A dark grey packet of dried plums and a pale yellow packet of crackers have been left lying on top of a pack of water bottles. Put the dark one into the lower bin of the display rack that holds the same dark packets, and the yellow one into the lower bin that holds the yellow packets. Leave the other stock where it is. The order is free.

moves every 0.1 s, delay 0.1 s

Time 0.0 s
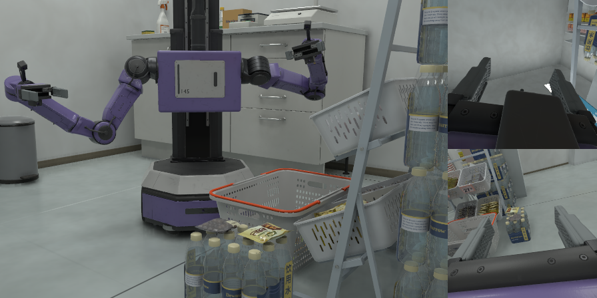C511 R363522606579507439438504421094e381562676 L564487621469507405591474468094e600522745

hold
L494504493499500495500
L486510482498500487500
L475517468495500477500
L465523458492501470500
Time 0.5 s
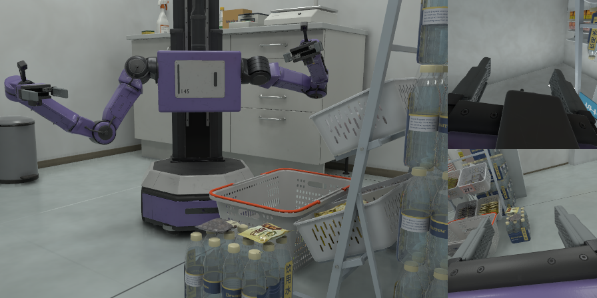C511 R363522606579507439438504421094e381562676 L561489617470508405588465469094e601520743

R500500500 L460526453489503466500
L459527454486505464500
L460527458485508463500
L463528462485511463500
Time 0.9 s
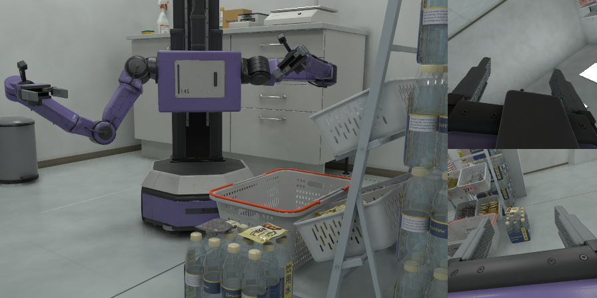C511 R363522606579507439438504421094e381562676 L548498601470508405565429474094e607507726

L465529464486513464500
L465530465487515465500
L464530466488517466500
L465530466488519467500
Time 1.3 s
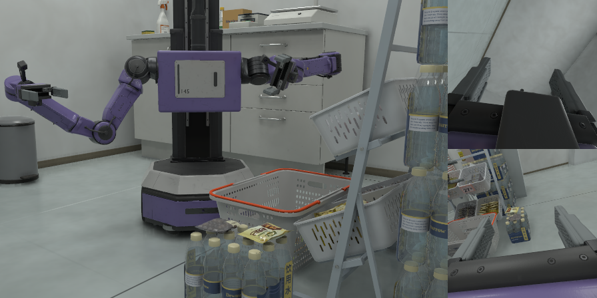C511 R363522606579507439438504421094e381562676 L535508588457508410523405481094e607495708

L467530467489520467500
L469530469490521467500
L471528471491522467500
L473527472491522468500
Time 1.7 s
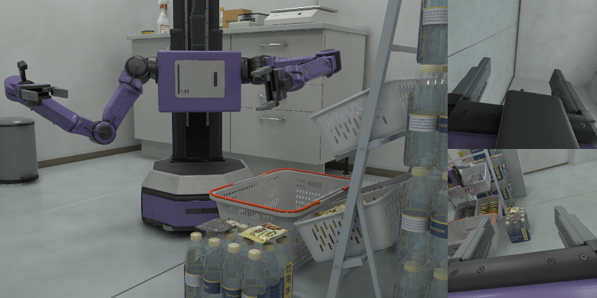C511 R363522606579507439438504421094e381562676 L523518576441517421479402494094e602494690

L475527473493522468500
L476527474494522467500
L477526476495522466500
L477527476496521466500
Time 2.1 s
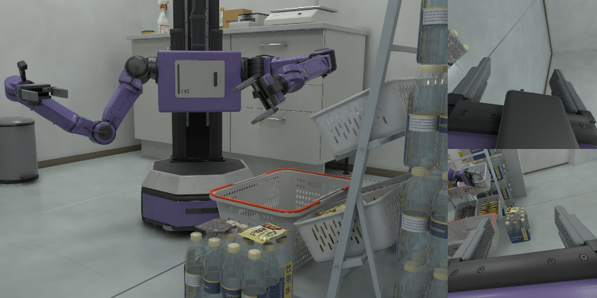C511 R363522606579507439438504421094e381562676 L513528566432537437443419514094e593494675

L478527476497519465500
L478527476498517464500
L480525476498514464500
L482523477497511464500
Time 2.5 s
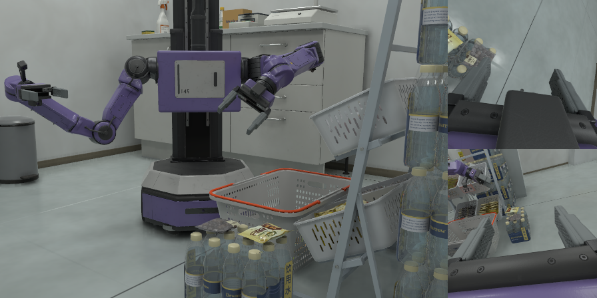C511 R363522606579507439438504421094e381562676 L505539558440564451420450533094e577489660

L486519478496509467500
L488516481496507470500
L491513485497506476500
L492510489497504481500
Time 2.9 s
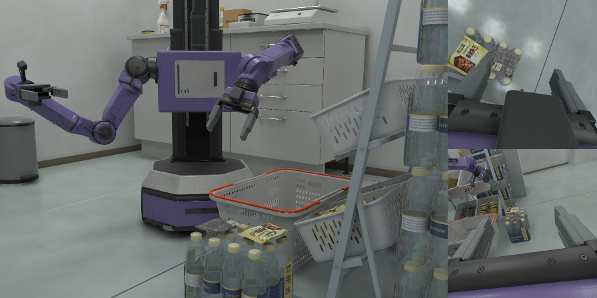C511 R363522606579507439438504421094e381562676 L500546550464581454412486545094e556485651

L495506493498502487500
L498503496499501493500
hold
hold
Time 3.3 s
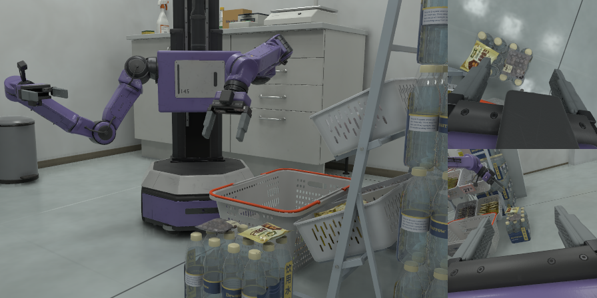C511 R363522606579507439438504421094e381562676 L498548548475585454412500548094e546485649

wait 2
R500501500 L500501500
R500505500e500505500 L500505500e502507500
R500511500e500512500 L500511500e502513500
R500518500e500519500 L500518500e502519500
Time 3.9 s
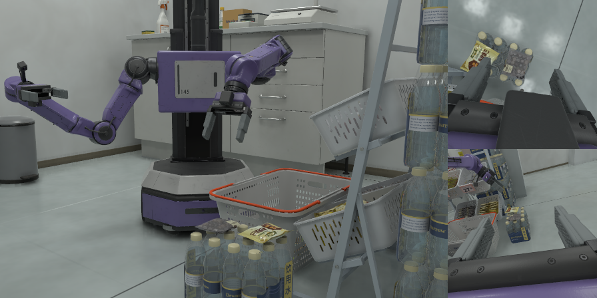C511 R363523606579507439438504421094e381562676 L498549548475585453412500548094e546486648

R500523500e500523500 L500524500e501523500
R500528500e501526502 L500529500e500526500
R500531500e502527502 L500531500e500527500
R500529500e501526501 L500528500e500526500
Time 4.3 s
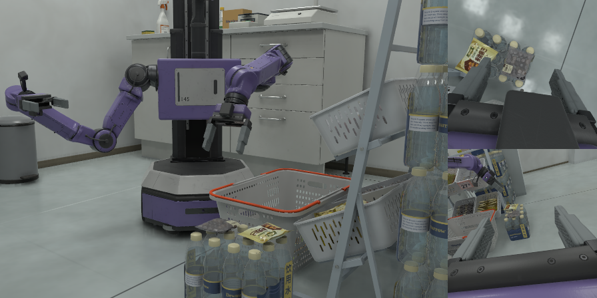C511 R363532606579507439438504421094e381570676 L499558548475585454412500548094e546494648

R500526500e500525500 L500525500e501525500
R500524500e500525500 L500524500e501524500
R500523500e500524500 L500524500e500524500
R500522500e500524500 L500523500e500523500
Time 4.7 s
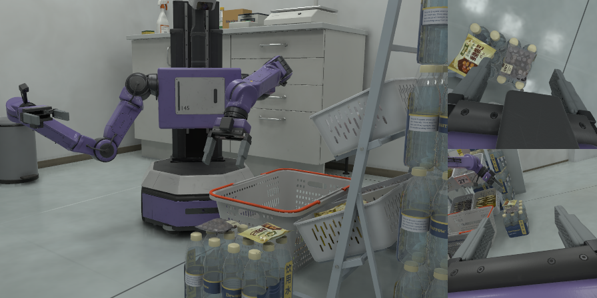C511 R363542606579507439438504421094e381579676 L498567548475585454412500548094e546503648

R500523500e500524500 L500523500e500523500
R500523500e500524500 L500523500e501523500
R500523500e500524500 L500523500e501523500
R501523500e500524500 L500523500e501523500
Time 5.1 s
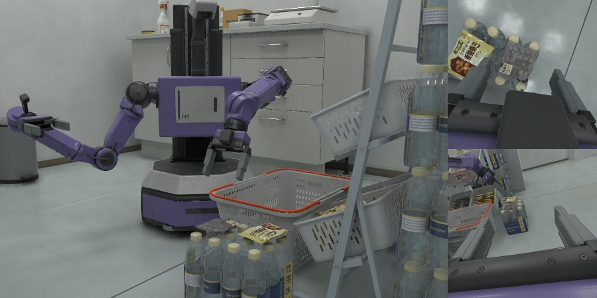C511 R362550606579507439438504421094e381588676 L498576548475585454412500548094e546511648

R501524500e500524500 L500524500e500524500
R500523500e500524500 L500523500e500523500
R500523500e500524499 L500523500e500523500
R500523500e500524500 L500523500e500524500
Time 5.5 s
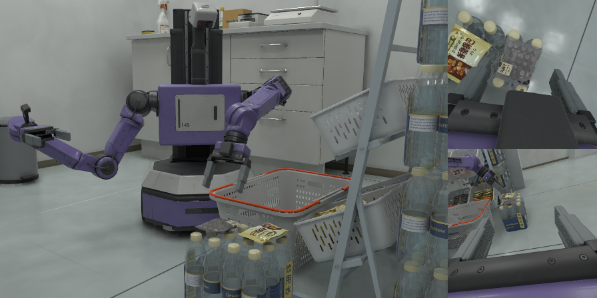C511 R363559606579507439438504421094e381596676 L498584548475585454412500548094e546520648

R500524500e500524500 L500524500e501524500
R500523500e500524500 L500524500e501523500
R500523501e500524500 L500523500e501523500
R500522500e500524499 L500522500e500523500
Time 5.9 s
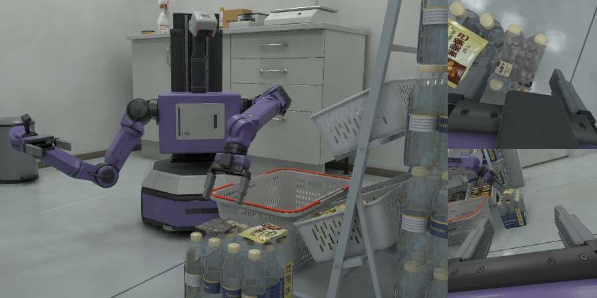C511 R363567606579507439438504421094e381605676 L498593548475585454412500548094e546529648

R500519500e499523498 L500519500e501522501
R500514500e498519498 L500514500e501517501
Re499511499 L500507500
hold
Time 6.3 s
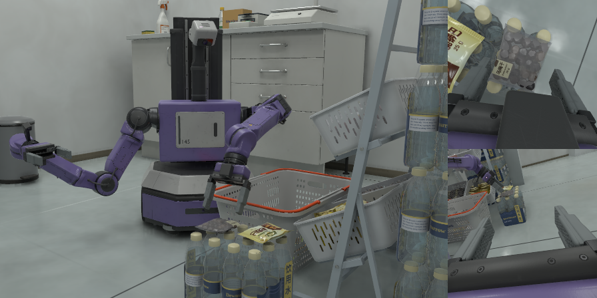C511 R363574606579507439438504421094e381613676 L498599548475585454412500548094e546537648

hold
R500501500
hold
hold
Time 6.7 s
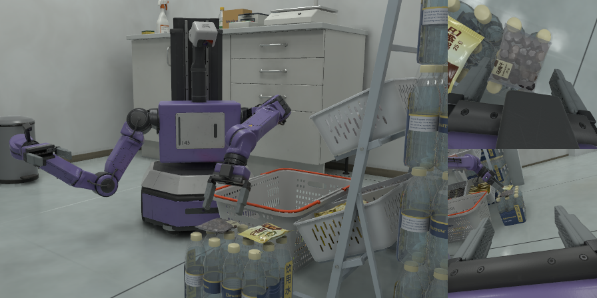C511 R363574606579507439438504421094e381614676 L498600548475585454412500548094e546537648

hold
L501502500500501500500
L501505501500502500500
L502507501500503500500
L502507501501503500500
L502507500501503500500
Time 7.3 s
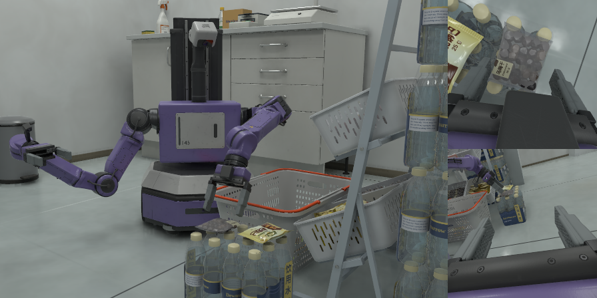C511 R363574606579507439438504421094e381614676 L499601548474585454413500550094e547538648

L501506499
L500507498500502499500
L499507498
L499507498500501500500
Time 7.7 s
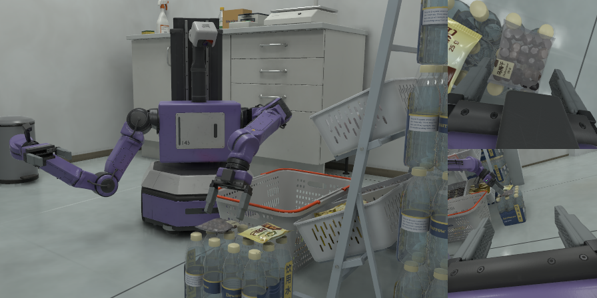C511 R363574606579507439438504421094e381614676 L499603548473585456415500552094e547540648

L499506498
L499506498500501500500
L498506497
L498506497
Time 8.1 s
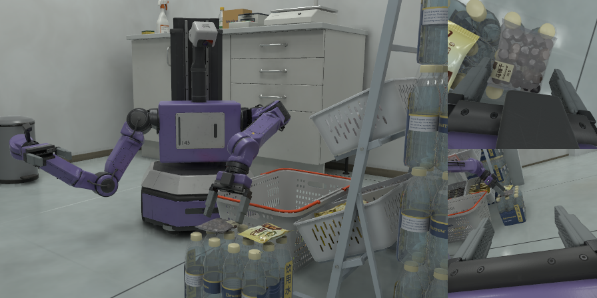C511 R363574606579507439438504421094e381614676 L499606547472585456415500553094e545543647

L498506497
L498506497
L498506497
L499506497
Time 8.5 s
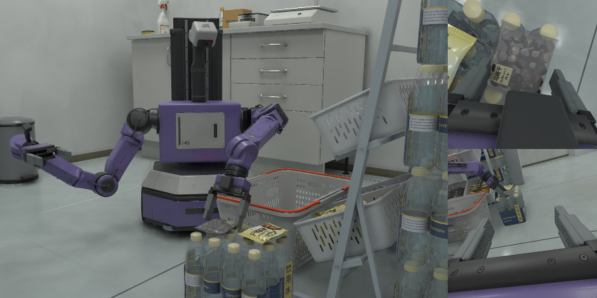C511 R363574606579507439438504421094e381614676 L498608546472586456416500554094e543545647

L498506497
L498506497
L497508498
L501500501500500500460
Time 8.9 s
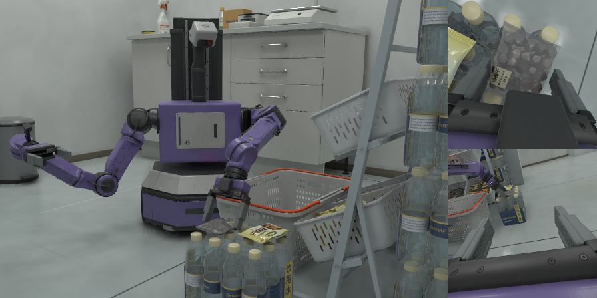C511 R363574606579507439438504421094e381614676 L498609544473585456416501554094e541547646

L501500502501500501460
L501500502501500501460
hold
hold
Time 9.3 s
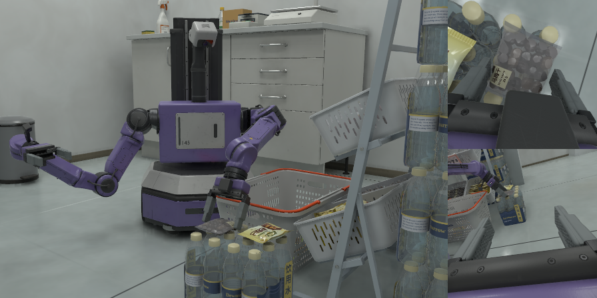C511 R363574606579507439438504421094e381614676 L498609545473585456415501553094e542546646

L500501500500500500460
L500495501500500500490
L499481504500500500490
L498467506500500500490
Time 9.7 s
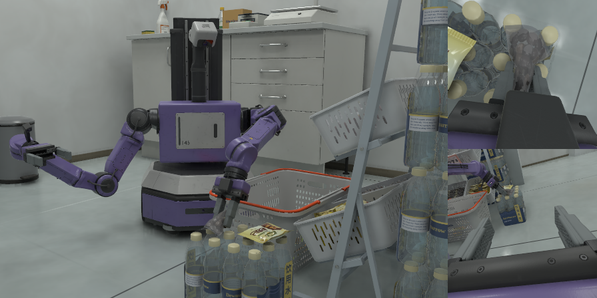C511 R363574606579507439438504421094e381614676 L498609545473585456416501553040e542546646

L496461508500500500490
L496468508500500500490
L497481505500500500490
L499493503500500500490
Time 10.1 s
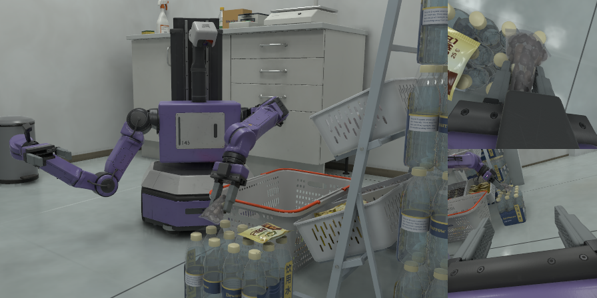C511 R363574606579507439438504421094e381614676 L497597547473585456415501553037e544538648

L499499501500500500490
L500500500500500500490
L500499500500500500490
L500500500
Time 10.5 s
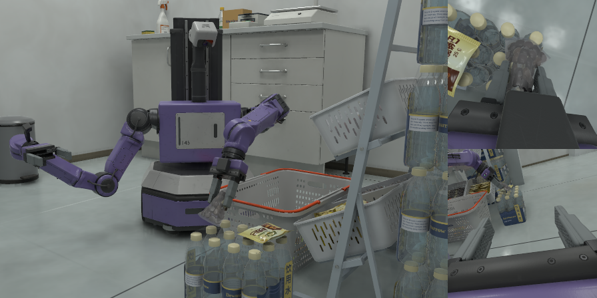C511 R363574606579507439438504421094e381614676 L496595548473585455415501553041e545536648

hold
hold
L500500500500500500490
L500500500500500500490
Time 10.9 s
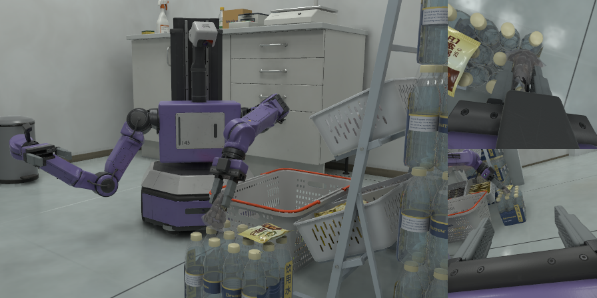C511 R363574606579507439438504421094e381614676 L496595548473585456415501553030e545536648

L500500500500500500490
hold
hold
hold
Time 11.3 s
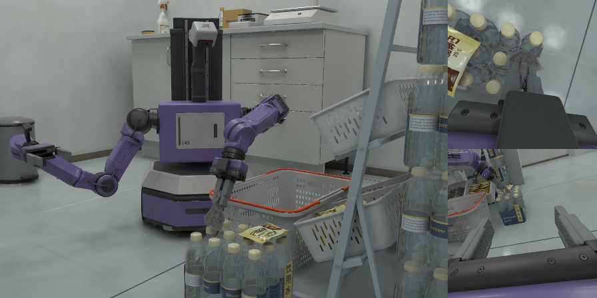C511 R363574606579507439438504421094e381614676 L496595548473585456415501553012e545536648

hold
hold
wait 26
L508493504496497503500
L518487510492494506500
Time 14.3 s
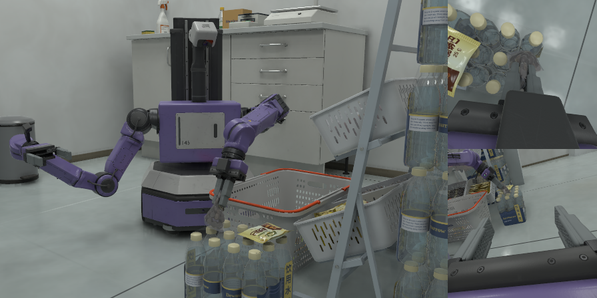C511 R363574606579507439438504421094e381614676 L496595548473585456415501553012e544536648

L533480518488490508500e550463526
L544480524487488508500
L552481528488487507500
L556484530489486505500
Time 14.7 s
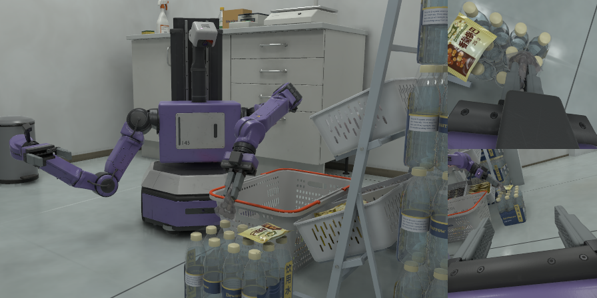C511 R363574606579507439438504421094e381614676 L506590553472577442410500544012e559525656

L559488530492486504500
L560491529493486502500
L561494529495486501500
L562494530496486500500e448454528
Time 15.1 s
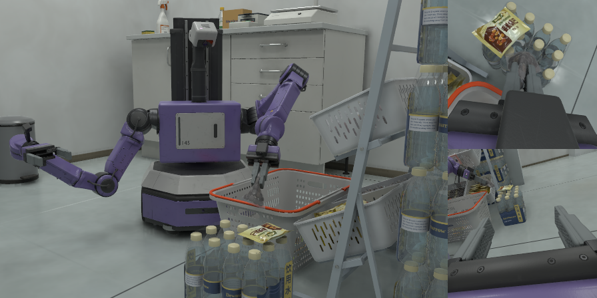C511 R363574606579507439438504421094e381614676 L527585563479567429404499528012e564507671

L564494530496485500500e443464522
L565494531496485500500e450475517
L565494531496484500500e463485513
L564495531496484499500e472490511
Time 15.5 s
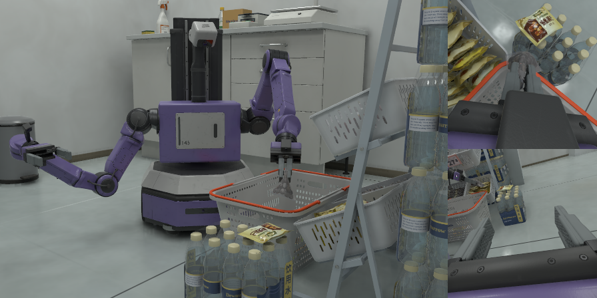C511 R363574606579507439438504421094e381614676 L549583575491563423401499511012e547494680

L562496532496483499500
L562498534496482498500
L561499535496481498500
L561500536495481498500
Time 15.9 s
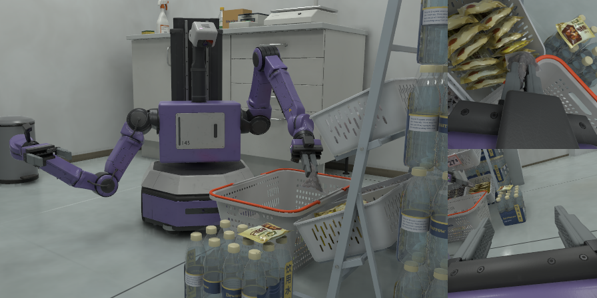C511 R363574606579507439438504421094e381614676 L571582586507559420400498491012e539491684

L561500537495480498500
L561501537495479497500
L561502536495478497500
L560503533494478496500
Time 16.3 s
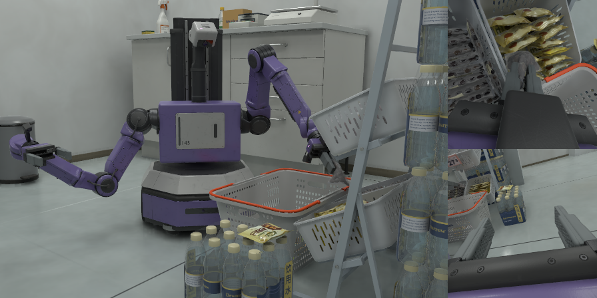C511 R363574606579507439438504421094e381614676 L593582600527554420406499467012e536491683

L560504527493478495500
L560506519493478494500
L561507507493479493500e499534458
L561508495492480492500
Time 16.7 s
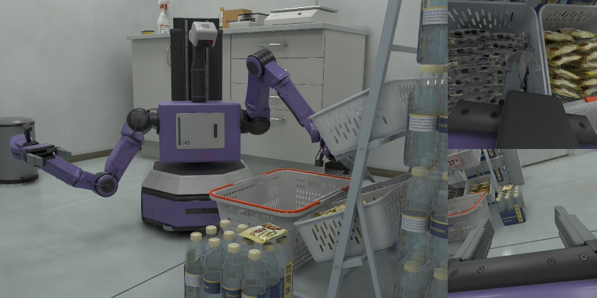C511 R363574606579507439438504421094e381614676 L614583610550546427418499443012e535497674

L558507483493485493500
L554508474495489495500
L544511473500494499500
L533517475505497503500
